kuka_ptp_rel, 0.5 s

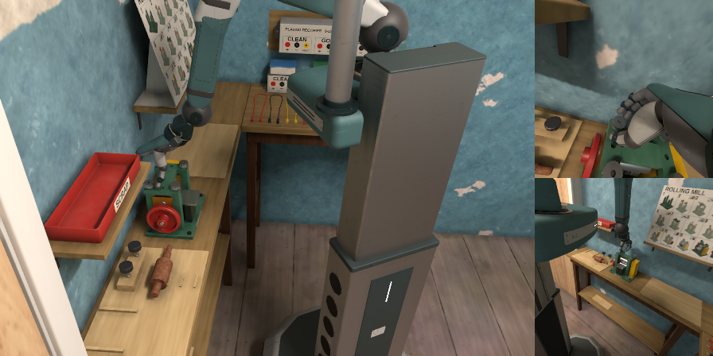R joints -70 61 107 -29 28, 228 537 167, -22 21 -95, 67 74 0, 33, tips 15 23 124, 24 71 125, 7 71 125. Torso joints 936. Base. Camera -797 646 890, 75 -33 -58, -38 -92 2

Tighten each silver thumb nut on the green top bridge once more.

PTP_REL {A1 -1.88, A2 -0.87, A3 -2.86, A4 6.38, A5 -33.78}
SET_index({index_x -1.0, index_y -0.1, index_z 0.0})
